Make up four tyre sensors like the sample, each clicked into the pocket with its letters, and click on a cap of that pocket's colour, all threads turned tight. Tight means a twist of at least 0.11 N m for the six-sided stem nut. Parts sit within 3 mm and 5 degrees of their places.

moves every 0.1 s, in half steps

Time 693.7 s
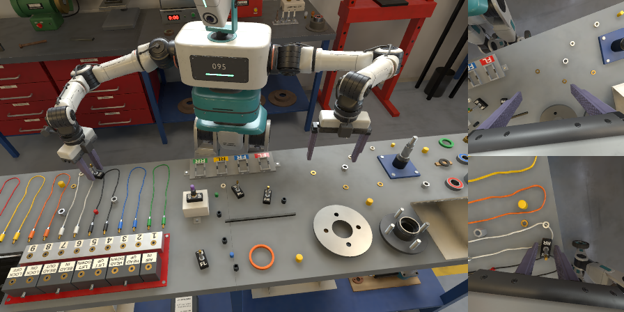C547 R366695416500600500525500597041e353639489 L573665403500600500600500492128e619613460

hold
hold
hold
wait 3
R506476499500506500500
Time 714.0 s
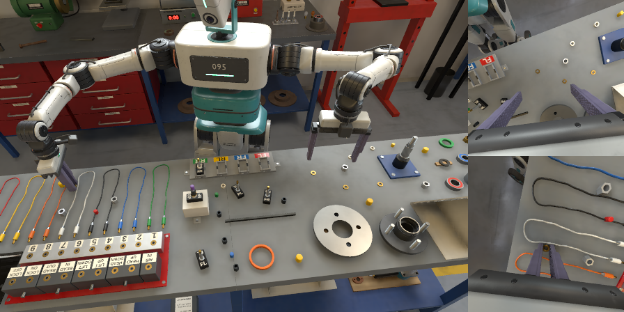C547 R348698403500600500522500402017e355629478 L573665403500600500600500492128e619613460

hold
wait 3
R504474501
R513450503
R543442507500498500500e496478505
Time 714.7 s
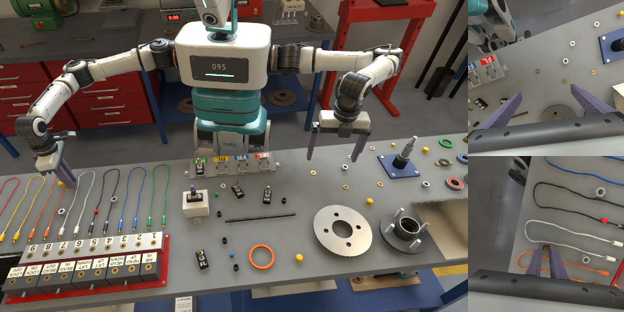C547 R349694403500600500522500403017e354628479 L573665403500600500600500492128e619613460

R576448510
R597464514500496500500
R606480516501496498500
R608488515
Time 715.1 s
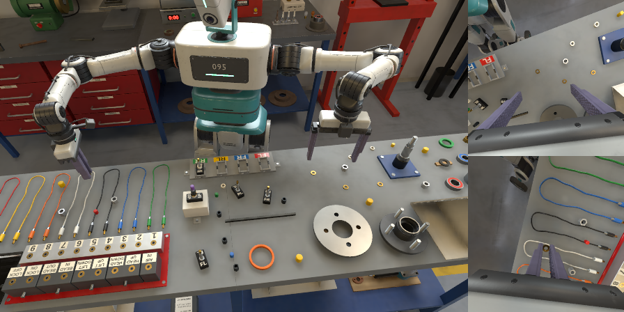C547 R369684406499600499525499403017e354625480 L573665403500600500600500492128e619613460

R610490514501498498500
R611490515501496498500e510492472
R610488517501496498500
R608486515
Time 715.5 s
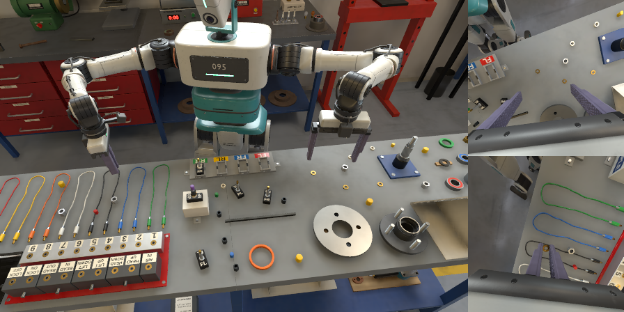C547 R393682409499600499527500404017e356624474 L573665403500600500600500492128e619613460

R608488515501496498500
R610488514
R610488514501496498500
R607488514
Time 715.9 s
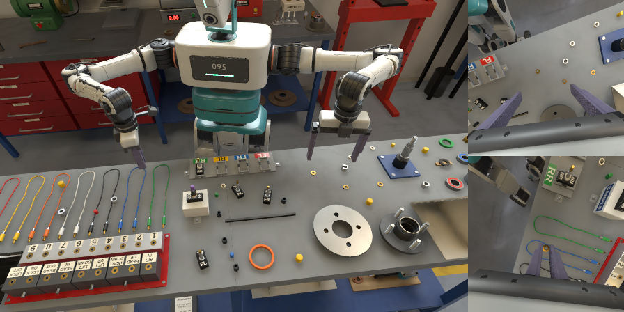C547 R417679412499600500529500404017e363624462 L573665403500600500600500492128e619613460

R607488514e545490441
R608488515498496499500e555482439
R608488515
R608488515501496498500
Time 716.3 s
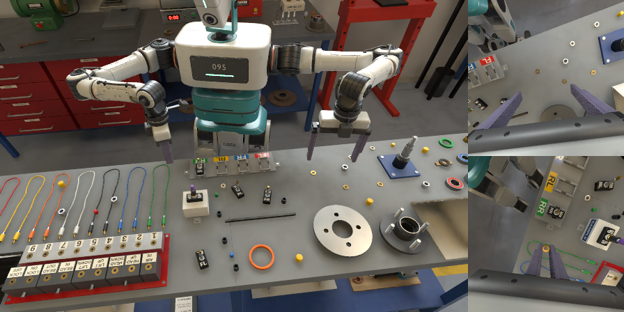C547 R441676415499600499531500405017e375621448 L573666403500600500600500492128e619614460

R607490514
R591502512500498497500
R571512508498498499500
R539514506
